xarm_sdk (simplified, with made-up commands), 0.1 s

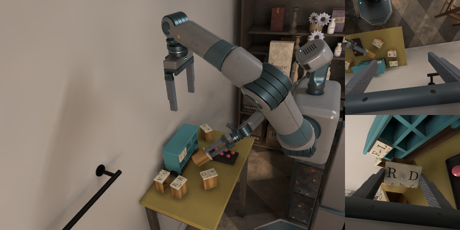R 555 -11 120, 68 59 -44, -8 -53 -84, 87. L 467 396 743, 0 0 -100, 0 100 0, 128. Base. Camera 54 1116 1199, 46 -71 -53, -87 -48 -11
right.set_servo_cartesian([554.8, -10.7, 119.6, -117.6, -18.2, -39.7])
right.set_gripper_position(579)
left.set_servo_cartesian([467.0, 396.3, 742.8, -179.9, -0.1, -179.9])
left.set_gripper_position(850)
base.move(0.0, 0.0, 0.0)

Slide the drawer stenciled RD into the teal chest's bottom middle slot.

right.set_servo_cartesian([555.9, -10.9, 107.8, -110.3, -39.5, -48.6])
right.set_gripper_position(512)
left.set_servo_cartesian([466.8, 396.2, 742.9, -179.9, -0.1, -179.9])
base.move(-0.2, 0.1, 0.0)
